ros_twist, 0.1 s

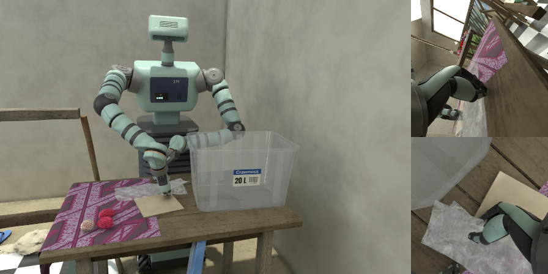R 492 -62 632, -80 18 -57, 59 6 -81, 12, tips 13 22 105, 13 57 106, 5 36 62. L 371 -89 616, 41 -12 -91, -33 91 -26, 0, tips 12 -37 104, 18 -43 105, 4 -41 104. Camera 1529 -192 1109, -93 26 -24, 26 97 2

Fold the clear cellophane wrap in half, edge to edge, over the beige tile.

right_twist: {linear: {x: 0.000, y: 0.000, z: 0.000}, angular: {x: 0.00, y: 0.00, z: 0.00}}
right_gripper: {position: 0.012}
right_thumb: {thumb_x: 0.000, thumb_y: 0.000, thumb_z: 0.000}
right_index: {index_x: 0.000, index_y: 0.000, index_z: 0.000}
right_middle: {middle_x: 0.000, middle_y: 0.000, middle_z: 0.000}
left_twist: {linear: {x: 0.001, y: 0.004, z: 0.000}, angular: {x: 0.00, y: 0.00, z: 0.00}}
left_gripper: {position: 0.000}
left_thumb: {thumb_x: 0.000, thumb_y: 0.000, thumb_z: 0.000}
left_index: {index_x: 0.000, index_y: 0.000, index_z: 0.000}
left_middle: {middle_x: 0.000, middle_y: 0.000, middle_z: 0.000}
